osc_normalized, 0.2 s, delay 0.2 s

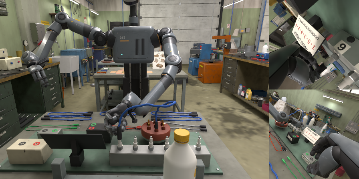R 425 -473 226, 16 38 -91, 81 48 34, 24, tips 17 27 124, 25 67 124, 6 67 124, -13 40 67. L 771 -4 144, 94 35 -5, -34 93 11, 7, tips 17 -35 123, 25 -59 124, 6 -57 124, -14 -43 56. Base. Camera 1361 107 473, -96 -8 -28, -8 100 -1

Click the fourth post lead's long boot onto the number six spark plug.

[0.000, 0.000, 0.000, 0.000, 0.000, 0.000, 0.51, 0.000, 0.000, 0.000, 0.000, 0.000, 0.000, 0.000, 0.000, 0.000, 0.000, 0.000, 0.000, -0.001, 0.001, -0.002, 0.000, 0.000, 0.000, 1.00, 0.000, 0.000, 0.000, 0.000, 0.000, 0.000, 0.000, 0.000, 0.000, 0.000, 0.000, 0.000, 0.000, 0.000, 0.000]
